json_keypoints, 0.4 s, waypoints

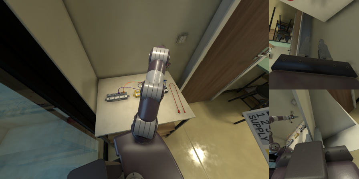R 468 -265 334, 43 88 -22, 73 -48 -49, 7. L 498 640 190, 68 20 -70, -23 97 6, 29. Base. Head 70 52. Camera -32 71 746, 21 58 -79, 94 -34 0
{"right": {"points": [415.9, -370.0, 360.2, 457.7, -258.4, 340.4, 477.4, -271.4, 327.0]}, "left": {"points": [416.1, 616.2, 274.3, 492.3, 664.1, 191.4, 503.4, 616.8, 188.6]}, "base": [0.0, 0.0, 0.000], "head": [1.221, 0.907]}

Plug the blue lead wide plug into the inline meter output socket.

{"right": {"points": [415.6, -370.0, 359.1, 460.3, -259.9, 339.3, 474.9, -269.4, 329.5]}, "left": {"points": [433.8, 634.5, 142.8, 513.2, 641.3, 49.8, 502.8, 593.8, 50.3]}, "base": [-0.1, -0.1, 0.000], "head": [1.219, 0.908]}
